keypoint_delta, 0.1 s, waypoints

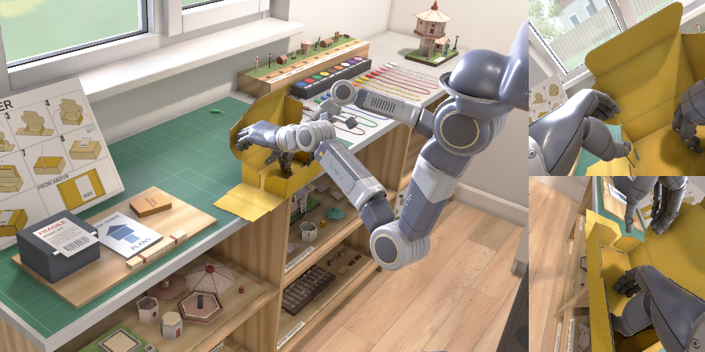R 145 795 1421, -2 100 1, -92 -2 -38, 42, tips 12 21 123, 21 78 125, 4 78 125, -12 79 122, -28 81 109. L 29 707 1337, -22 88 41, 74 43 -52, 52, tips 15 -13 124, 21 -81 125, 4 -79 125, -12 -82 122, -27 -83 110. Base. Camera 1572, 3 50 86, 100 -6 0

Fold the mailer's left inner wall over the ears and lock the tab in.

R500516499500499499508501502t502500501i500501499m500501500r500500500l501499500 L498500497506503496498499504t500503500i500496500m500493500r500497500l500496500 B500500500
